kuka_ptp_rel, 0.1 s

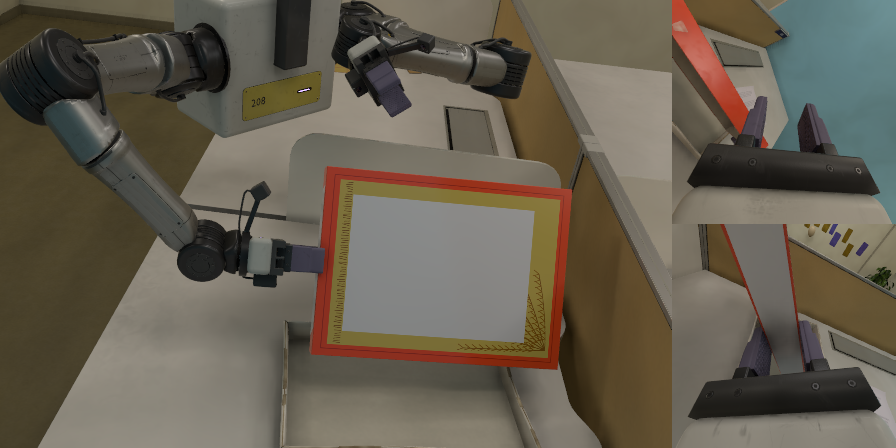R joints -55 125 11 120 -92 -49 145, 492 -261 208, 64 77 -5, 67 -52 54, 37. L joints 92 12 -75 126 18 -94 136, 458 -89 434, 91 -40 -15, -11 -56 82, 41. Torso joints 265. Base. Camera 1126 -884 838, -58 61 -53, 68 73 9

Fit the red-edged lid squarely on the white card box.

R: PTP_REL {A1 0.36, A2 -0.21, A3 -0.79, A4 -1.25, A5 -2.01, A6 -0.11, A7 -1.92}
R: GRIP(1.1)
